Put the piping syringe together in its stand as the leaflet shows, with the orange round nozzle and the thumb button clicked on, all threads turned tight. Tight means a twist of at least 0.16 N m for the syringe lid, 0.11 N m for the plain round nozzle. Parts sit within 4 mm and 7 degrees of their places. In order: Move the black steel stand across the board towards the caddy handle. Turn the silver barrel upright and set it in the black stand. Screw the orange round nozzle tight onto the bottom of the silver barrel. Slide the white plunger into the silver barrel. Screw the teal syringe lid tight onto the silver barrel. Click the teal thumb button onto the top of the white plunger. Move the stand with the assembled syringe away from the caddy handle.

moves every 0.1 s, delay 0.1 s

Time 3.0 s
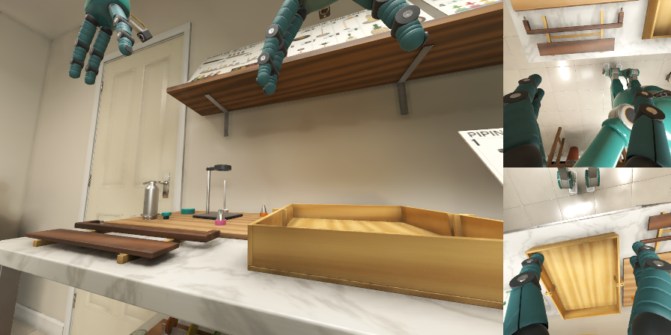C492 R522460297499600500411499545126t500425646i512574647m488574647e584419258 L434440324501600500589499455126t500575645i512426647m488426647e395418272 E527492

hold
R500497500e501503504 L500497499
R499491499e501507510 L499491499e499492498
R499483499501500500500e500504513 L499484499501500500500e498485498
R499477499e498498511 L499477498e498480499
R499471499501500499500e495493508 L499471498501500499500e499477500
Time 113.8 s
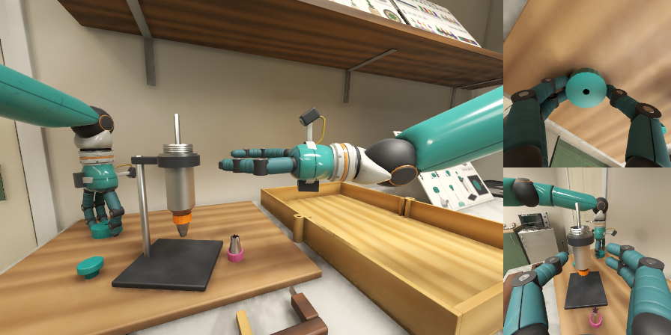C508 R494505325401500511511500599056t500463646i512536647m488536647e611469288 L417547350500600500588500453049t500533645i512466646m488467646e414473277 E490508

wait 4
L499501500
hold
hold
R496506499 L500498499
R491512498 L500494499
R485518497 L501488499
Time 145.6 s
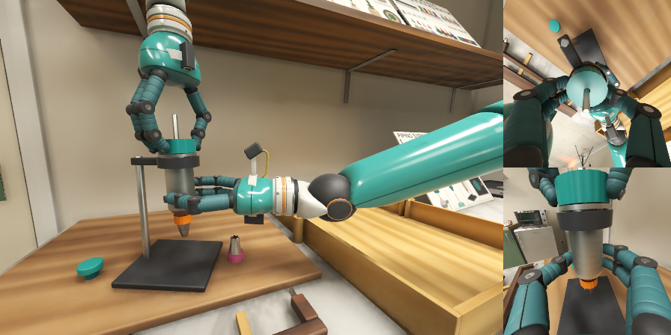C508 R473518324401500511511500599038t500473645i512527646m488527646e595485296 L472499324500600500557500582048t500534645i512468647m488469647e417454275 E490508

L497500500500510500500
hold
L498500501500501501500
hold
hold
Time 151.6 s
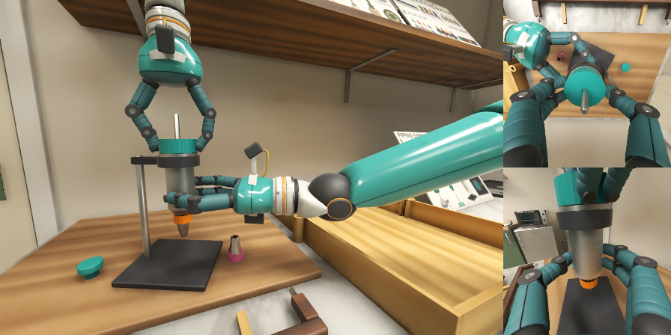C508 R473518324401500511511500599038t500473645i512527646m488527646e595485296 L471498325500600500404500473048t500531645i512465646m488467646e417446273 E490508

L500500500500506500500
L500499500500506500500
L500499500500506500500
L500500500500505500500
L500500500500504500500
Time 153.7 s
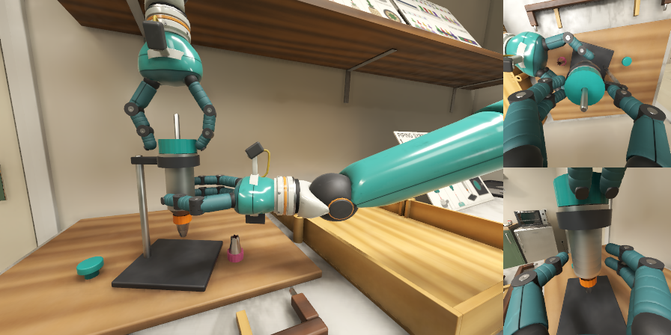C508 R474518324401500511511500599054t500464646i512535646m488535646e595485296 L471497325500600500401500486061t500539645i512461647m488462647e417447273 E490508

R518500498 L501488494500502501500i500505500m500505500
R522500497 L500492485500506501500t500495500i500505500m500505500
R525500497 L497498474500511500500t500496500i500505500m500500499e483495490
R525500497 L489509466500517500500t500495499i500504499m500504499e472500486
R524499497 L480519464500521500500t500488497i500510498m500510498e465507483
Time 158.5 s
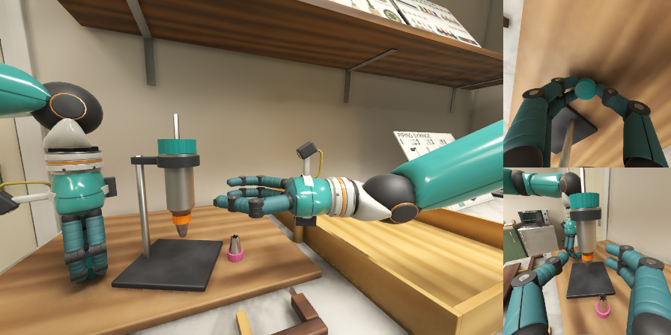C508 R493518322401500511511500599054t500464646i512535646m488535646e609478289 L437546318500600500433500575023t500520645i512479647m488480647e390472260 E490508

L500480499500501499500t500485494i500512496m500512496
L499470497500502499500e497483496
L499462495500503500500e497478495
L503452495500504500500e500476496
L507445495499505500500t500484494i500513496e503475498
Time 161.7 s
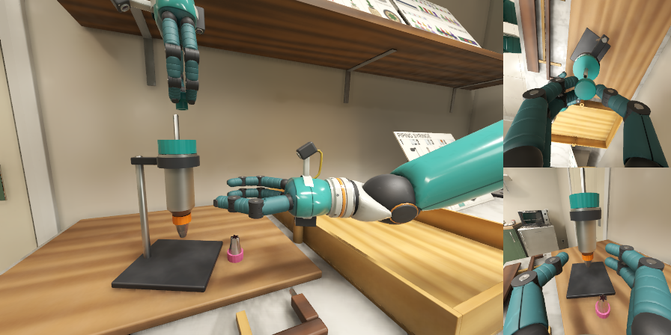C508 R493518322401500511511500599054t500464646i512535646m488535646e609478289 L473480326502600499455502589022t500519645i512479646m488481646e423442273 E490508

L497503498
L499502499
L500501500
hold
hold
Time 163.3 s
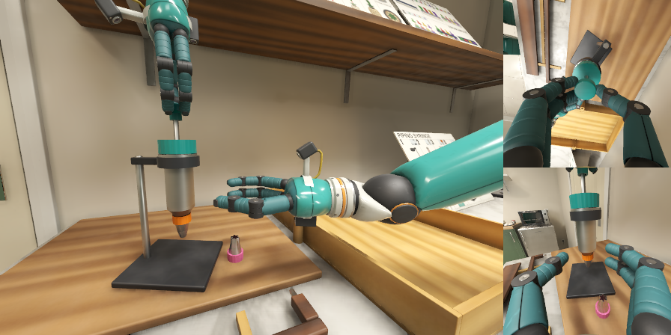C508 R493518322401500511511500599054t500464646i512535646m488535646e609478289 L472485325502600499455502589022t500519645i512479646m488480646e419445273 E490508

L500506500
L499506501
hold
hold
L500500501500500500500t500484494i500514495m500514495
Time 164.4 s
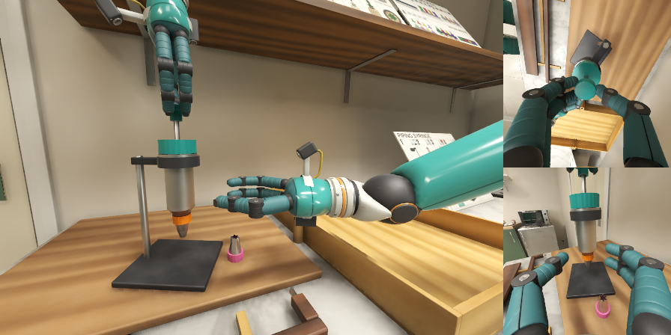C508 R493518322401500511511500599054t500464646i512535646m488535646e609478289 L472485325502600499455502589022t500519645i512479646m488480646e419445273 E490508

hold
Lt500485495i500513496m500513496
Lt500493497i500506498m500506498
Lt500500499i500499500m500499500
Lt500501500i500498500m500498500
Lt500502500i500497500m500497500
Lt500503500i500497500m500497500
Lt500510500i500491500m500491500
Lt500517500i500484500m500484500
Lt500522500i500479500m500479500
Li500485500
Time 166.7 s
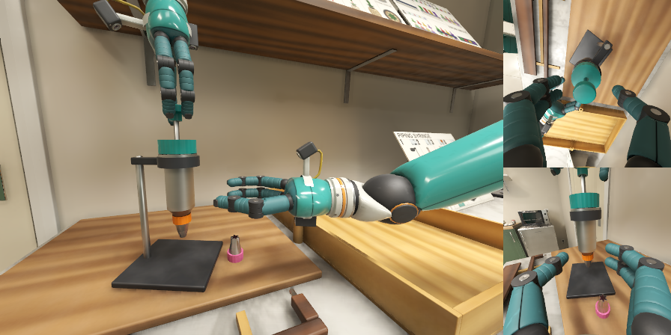C508 R493518322401500511511500599054t500464646i512535646m488535646e609478289 L472487325502600499452502588075t500547645i512455647m488455647e419446273 E490508

L500506500500493500500
L500506499500492500500
L500506499500492501500
L501506500500492501500
L501507500500492501500
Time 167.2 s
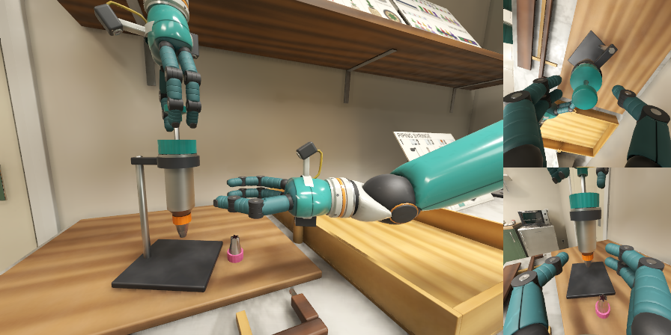C508 R493518322401500511511500599054t500464646i512535646m488535646e609478289 L472490325501600500441501581075t500547645i512455647m488455647e418447273 E490508

L500508500500493501500
L500509500500495500500
L500512500500496500500
L500515500500497500500
L500516500
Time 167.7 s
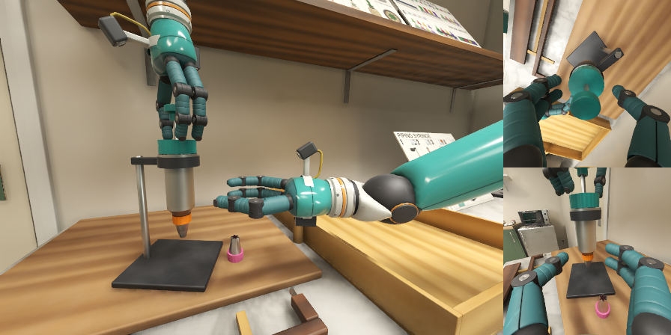C508 R493518322401500511511500599054t500464646i512535646m488535646e609478289 L472495325500600500432500573075t500547645i512455647m488455647e418449274 E490508

L500514500
L500511500
L500508500
L500505500e499498499
Le500497499
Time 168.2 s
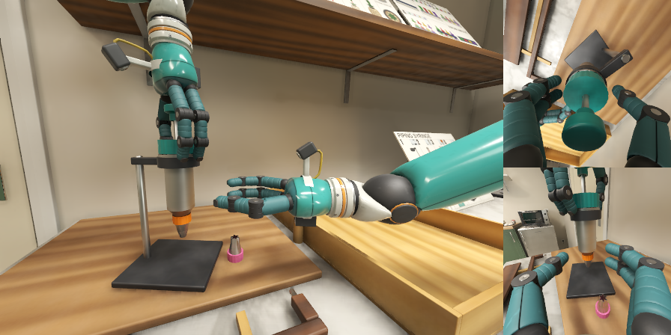C508 R493518322401500511511500599054t500464646i512535646m488535646e609478289 L472502325500600500431500572075t500547645i512455647m488455647e416453275 E490508

hold
hold
L500500500
hold
hold
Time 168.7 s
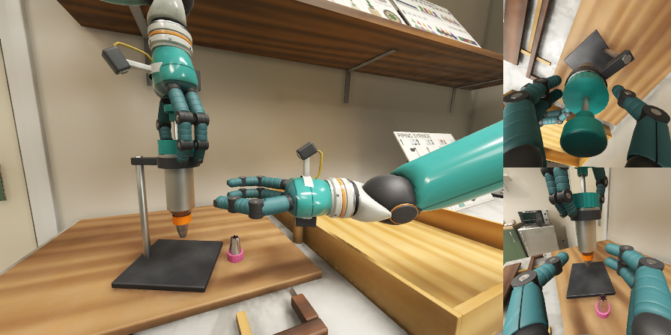C508 R493518322401500511511500599054t500464646i512535646m488535646e609478289 L472502325500600500431500572075t500547645i512455647m488455647e416452274 E490508

L500501500
L500502500500499500500t500497500i500503500m500503500
L500504500t500494500i500504500m500504500
L501505499t500497500i500503500m500503500
L501504499t500493500i500505500m500505500
L500503500t500501500i500500501m500500501
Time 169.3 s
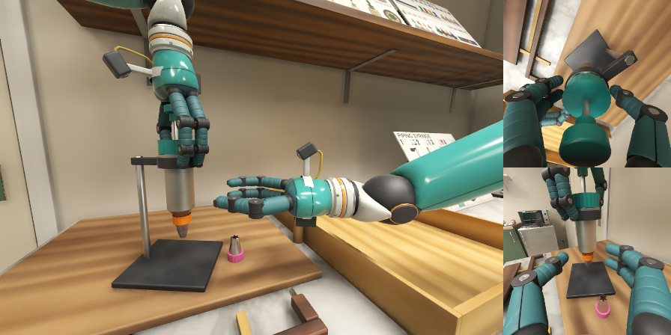C508 R493518322401500511511500599054t500464646i512535646m488535646e609478289 L472504324500600500430500572068t500543645i512458647m488458647e416453274 E490508

Li500499500m500499500
L500501500t500495500i500505500m500505500
Lt500495500i500505499m500505499
Lt500495500i500505500m500505500
Lt500501500i500505500m500505500
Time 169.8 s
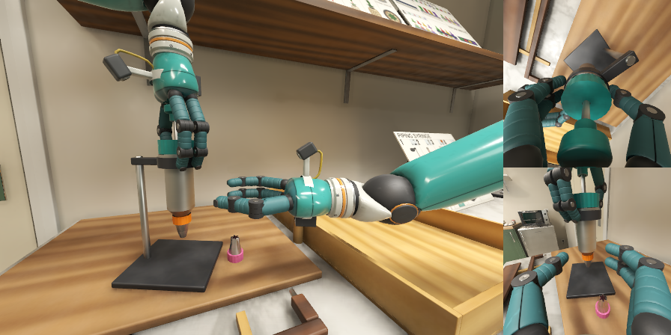C508 R493518322401500511511500599054t500464646i512535646m488535646e609478289 L472505325500600500430500572060t500539645i512463647m488462647e416453274 E490508

Li500501500m500501500
Lt500488498i500508499m500508499
Lt500474494i500516497m500517497
Lt500466489i500524494m500524494
Lt500468490m500524494
Lt500467490i500526494m500526494
Lt500468490
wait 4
L500498500
L499496499
L497494498
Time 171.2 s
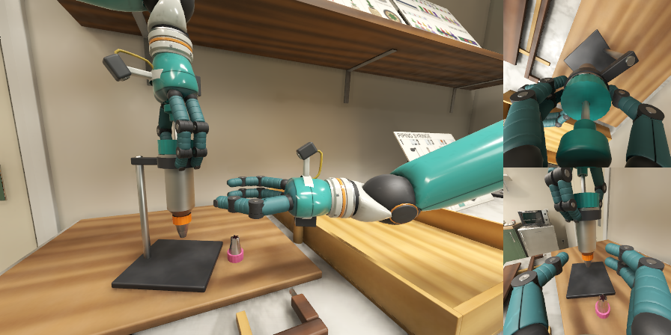C508 R493518322401500511511500599054t500464646i512535646m488535646e609478289 L472505325500600500430500572055t500536645i512465646m488464646e416453274 E490508

L495492497
L493490497
L494489498
L496489498
L498489499
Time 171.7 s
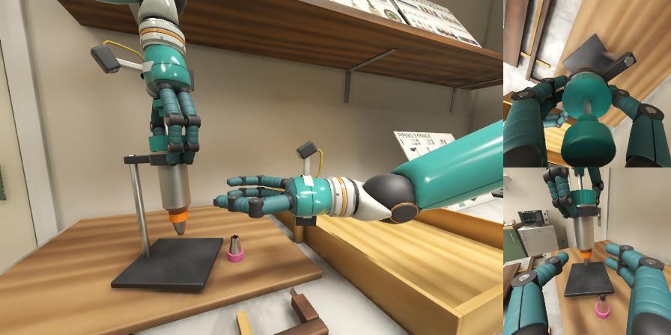C508 R493518322401500511511500599054t500464646i512535646m488535646e609478289 L469503323500600499430501572055t500536645i512465647m488464647e414452273 E490508

L499490499
L500487499
hold
hold
hold
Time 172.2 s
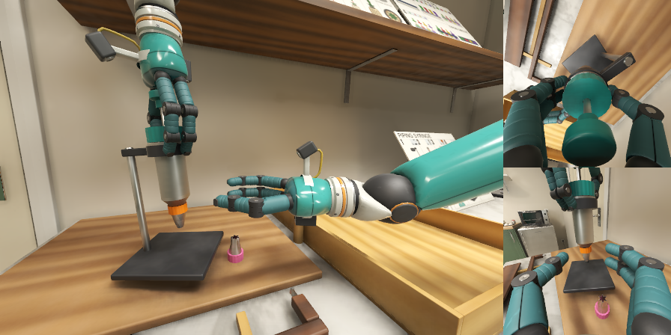C508 R493518322401500511511500599054t500464646i512535646m488535646e609478289 L469500323500600500430500572055t500536645i512465647m488463647e414451272 E490508

hold
L500495499501500501500
L500495501
L499495504
L497495508500499500500
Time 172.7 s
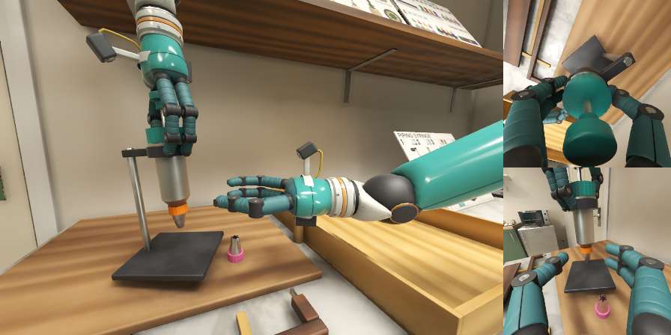C508 R493518322401500511511500599054t500464646i512535646m488535646e609478289 L469500324500600500430500572055t500536645i512465647m488463647e414451273 E490508

L494496513500498500500
L493496519501497500500
L492495523501496500500
L494495526501495501500
L496495527501495501500
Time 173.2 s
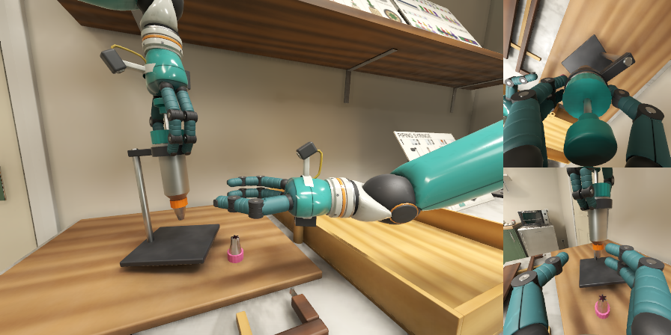C508 R493518322401500511511500599054t500464646i512535646m488535646e609478289 L465500333500600500427500568055t500536645i512465647m488463647e418452275 E490508

L498496526501495500500
L499496526501494500500
L500498523500494500500
L501499519500495501500
L502500513501497501500
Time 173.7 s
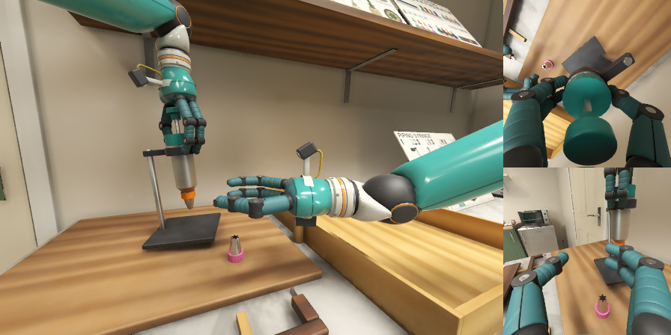C508 R493518322401500511511500599054t500464646i512535646m488535646e609478289 L464501347500600499420501560055t500536645i512465647m488463647e432454279 E490508

L503500508
L503500504501499500500
L504501502
L504502501
L504502501i500526493m500527493
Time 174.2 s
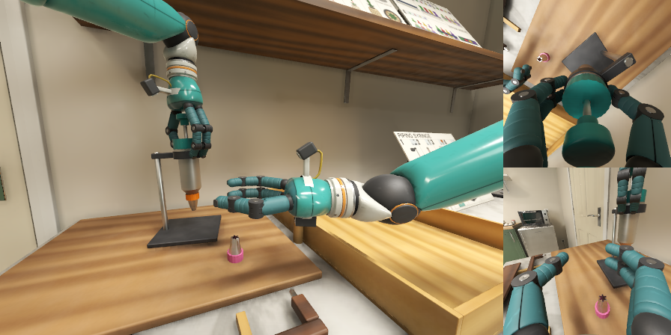C508 R493518322401500511511500599054t500464646i512535646m488535646e609478289 L466503351500600500419500558055t500536645i512465647m488463647e441456281 E490508

L502502501
L501501501
hold
L499500500
hold
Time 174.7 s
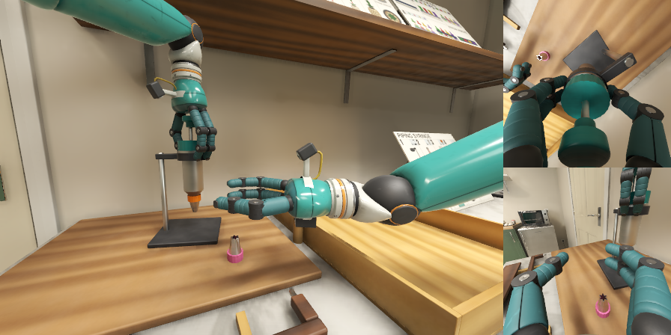C508 R493518322401500511511500599054t500464646i512535646m488535646e609479289 L467504352499600501419499558055t500535645i512464647m488463647e443457281 E490508

hold
hold
hold
L500495500500500500500
hold
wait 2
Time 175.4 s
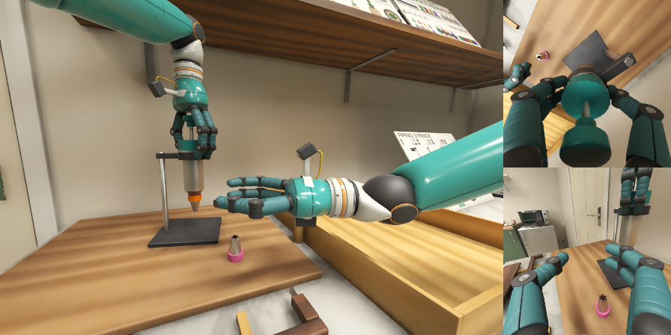C508 R493518322401500511511500599054t500464646i512535646m488535646e609478289 L468503352499600501418498558055t500535645i512464647m488463647e444456281 E490508

L500494499501500500500
hold
L501495499500500500500
L501495499
hold
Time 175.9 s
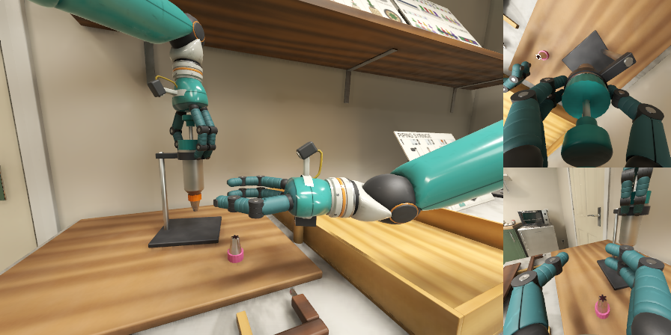C508 R493518322401500511511500599054t500464646i512535646m488535646e609478289 L468503352498600501418498557055t500536645i512464647m488463647e444456281 E490508

hold
hold
hold
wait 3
L500500499t500484497i500514497m500515497
Lt500501500i500501500m500501500
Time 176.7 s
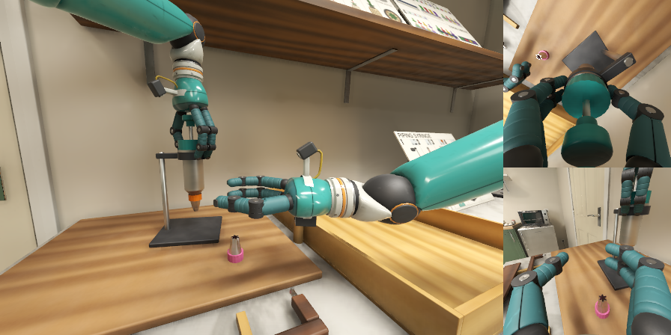C508 R493518322401500511511500599054t500464646i512535646m488535646e609478289 L468503352498600501418498558055t500536645i512464647m488463647e444456281 E490508

Lt500502500i500499500m500499500
Lt500502500i500497500m500497500
Lt500503500i500496500m500497500
L499501500t500505500i500495500m500496500
Li500497500
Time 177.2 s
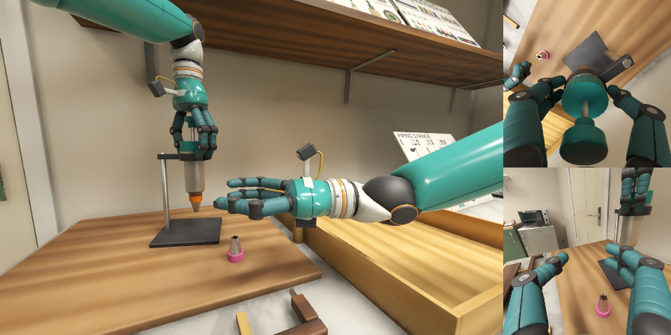C508 R493518322401500511511500599054t500464646i512535646m488535646e609479289 L468503352498600501418498558063t500539645i512460647m488459647e444456281 E490508

hold
L500500500t500506501i500495500m500495500
L498500500499500499500
L498497499499500498500
L499490499t500502500
L497486497
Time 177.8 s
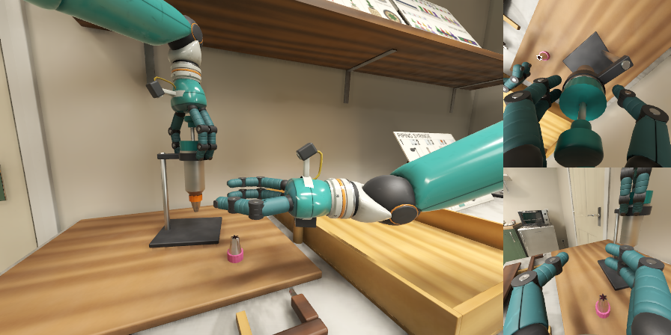C508 R493518322401500511511500599054t500464646i512535646m488535646e609478289 L467503352500600500418500558076t500547646i512454647m488453647e444457281 E490508

L495487493
L491491487
L486495481
L484497477
L485498473
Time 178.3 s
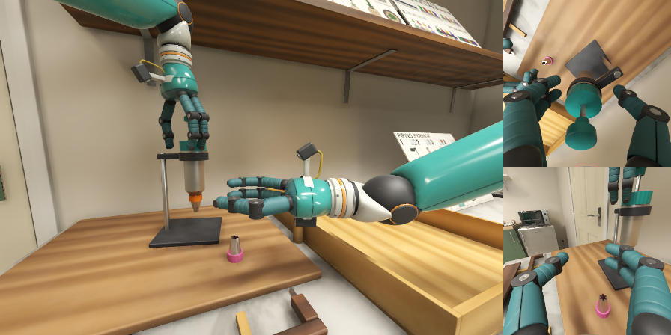C508 R493518322401500511511500599054t500464646i512535646m488535646e609478289 L463498347500600500418500558078t500548646i512454647m488453647e432454279 E490508

L488499469
L491499465e464496485
L495499463499501500500e468494484
L497499464
L498500469499500500500
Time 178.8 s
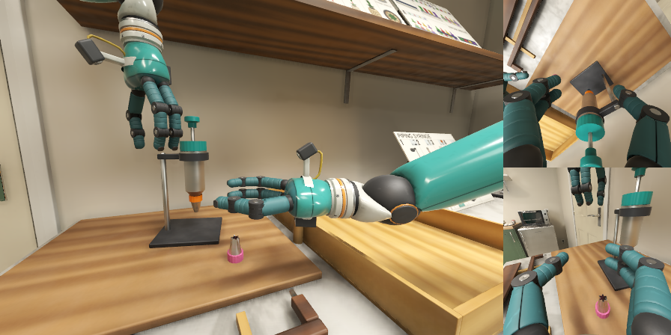C508 R493518322401500511511500599054t500464646i512535646m488535646e609478289 L457498329500600501418500558078t500548646i512454647m488453647e411452271 E490508

L499498478
L499500488
L500501495
hold
hold
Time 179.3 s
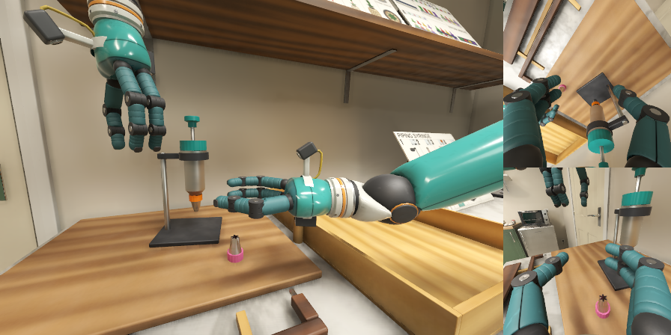C508 R493518322401500511511500599054t500464646i512535646m488535646e609478289 L457498319500600500418500558078t500548646i512454647m488453647e403452267 E490508

hold
hold
hold
L501499501
hold
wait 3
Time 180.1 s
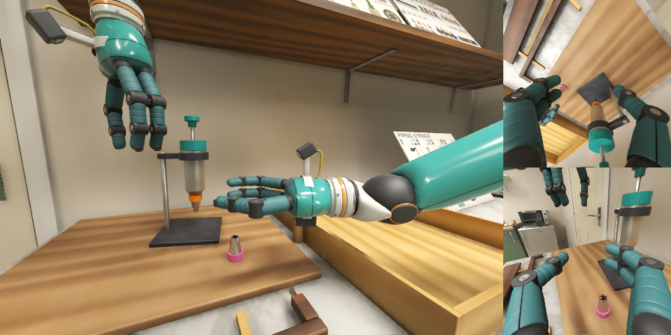C508 R493518322401500511511500599054t500464646i512535646m488535646e609478289 L457497319500600500418500558078t500548646i512454647m488453647e404452268 E490508

hold
hold
hold
hold
hold
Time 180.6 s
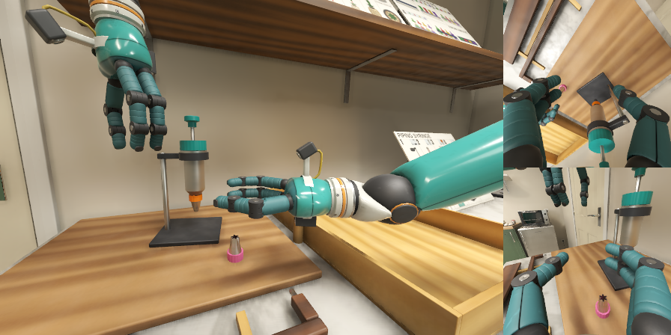C508 R493518322401500511511500599054t500464646i512535646m488535646e609478289 L457497319500600500418500558078t500548646i512454647m488453647e404452268 E490508

done
